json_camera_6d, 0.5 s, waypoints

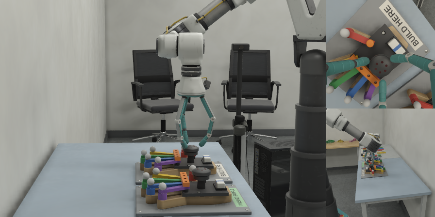R 82 104 1576, 0 99 16, 35 15 -92, 49, tips 0 -31 199, 29 11 199, -24 19 199. Base. Camera 458, 0 -99 -16
{"arm": {"position": [0.082, 0.104, 1.576], "rotation": [0.937, -0.055, 0.346, 0.350, 0.149, -0.925], "gripper": 0.049, "thumb": [0.000, -0.031, 0.199], "index": [0.029, 0.011, 0.199], "middle": [-0.024, 0.019, 0.199]}, "base": [0.000, 0.000, 0.000]}

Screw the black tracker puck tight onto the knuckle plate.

{"arm": {"position": [0.083, 0.014, 1.561], "rotation": [0.937, -0.055, 0.345, 0.350, 0.150, -0.925], "gripper": 0.108, "thumb": [0.000, -0.061, 0.200], "index": [0.053, 0.030, 0.200], "middle": [-0.053, 0.030, 0.200]}, "base": [0.000, 0.000, 0.000]}
